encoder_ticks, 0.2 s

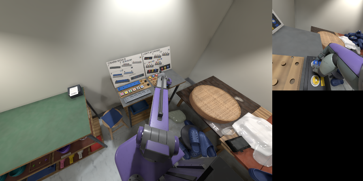R joints 46 79 126 143 54 -86, 481 -567 39, 30 -16 -94, -47 -88 0, 1, tips 15 33 122, 16 65 122, 7 34 81, -8 30 73, -17 32 65. Torso joints 659. Base. Head -31 50. Camera 21 129 814, 54 -33 -77, -52 -85 0
2576,2946,126,3680,2665,1064,1,15,33,122,16,65,122,7,34,81,-8,30,73,-17,32,65,659,0,0,2048,1690,2621

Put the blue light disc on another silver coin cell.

2576,2945,126,3679,2664,1065,0,16,36,121,16,63,122,7,34,81,-8,30,73,-17,32,66,659,0,0,2048,1690,2620
